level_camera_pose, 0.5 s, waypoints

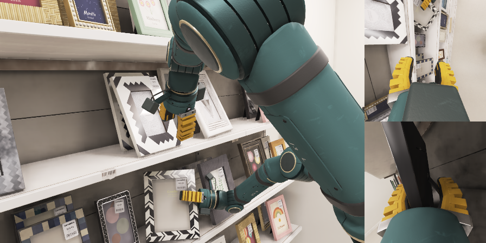R -12 427 1164, -98 -17 -13, -19 40 89, 47. L -18 111 781, -14 78 60, 53 57 -62, 47. Camera 1376, 0 13 99, 100 2 0
R497607541402483487481540589047 L496528445486578560553557438047

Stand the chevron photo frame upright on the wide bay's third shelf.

R499607541401487492487541590046 L496528445486578560553557438046
